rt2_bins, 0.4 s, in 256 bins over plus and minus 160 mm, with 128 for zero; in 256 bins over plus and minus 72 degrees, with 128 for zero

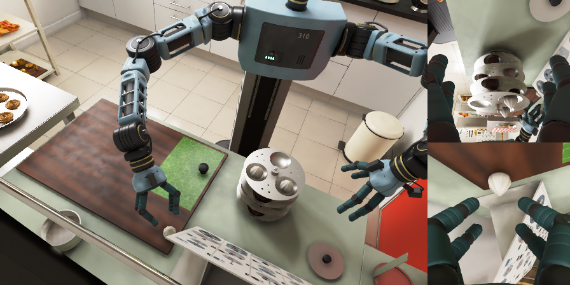R 655 -301 87, 54 46 -71, -65 76 0, 43, tips 19 -30 131, 19 30 131, -19 30 131, -19 -30 131. L 566 170 190, -10 -37 -93, 97 -26 0, 112, tips 19 66 131, 19 -66 131, -19 -66 131, -19 66 131. Base. Camera 973 -187 776, -65 -1 -76, -12 99 9

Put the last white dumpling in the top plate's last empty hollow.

0 130 130 124 128 128 128 156 128 128 128 128 128 128 128 128 128 128 128 128 128 128 128 128 128 128 0 128 128 128 128 128 128 128 128 128 128 128 128 128 128 128
